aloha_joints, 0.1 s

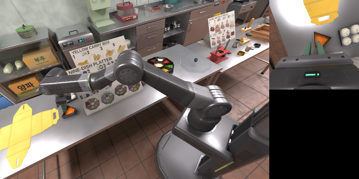R joints -38 66 28 7 70 -24, 711 452 99, 14 25 -96, 87 -50 0, 20. Torso joints 421. Base. Camera 95 496 670, 47 -51 -72, -78 -63 -7
[-0.658, 1.159, 0.485, 0.116, 1.226, -0.417, 0.18, 0.421, 0.000, 0.000, 0.000]

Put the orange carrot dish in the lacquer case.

[-0.656, 1.180, 0.503, 0.118, 1.182, -0.421, 0.18, 0.421, 0.000, 0.000, 0.000]
